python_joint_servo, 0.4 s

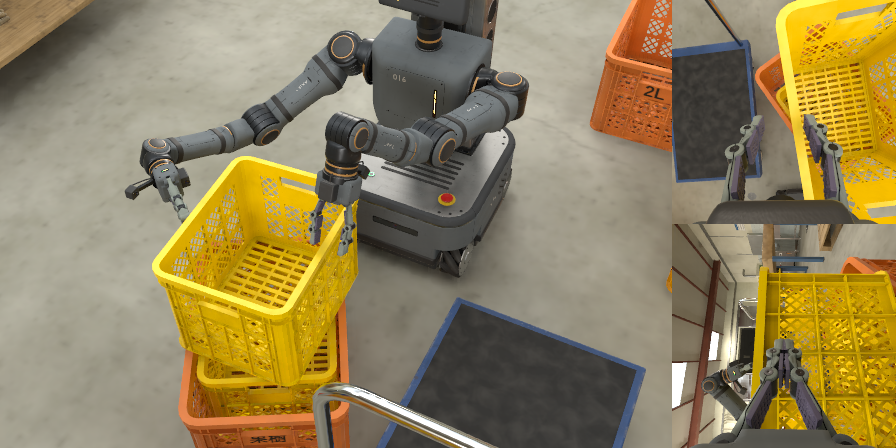R joints 52 31 56 103 -74 -158, 715 -294 527, 58 81 -1, -2 0 -100, 0. L joints 94 -15 38 -6 -108 7, 702 71 611, 41 1 -91, -7 -100 -4, 53. Torso joints 59. Camera 1567 605 1737, -59 -35 -73, -47 88 -4
right.servo_j([0.899, 0.549, 0.977, 1.804, -1.289, -2.755])
right.gripper.move(0.000)
left.servo_j([1.635, -0.261, 0.667, -0.105, -1.891, 0.129])
left.gripper.move(0.053)
torso.move(0.059)

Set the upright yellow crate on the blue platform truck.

right.servo_j([0.915, 0.548, 0.966, 1.801, -1.302, -2.752])
left.servo_j([1.603, -0.311, 0.707, -0.166, -1.894, 0.312])
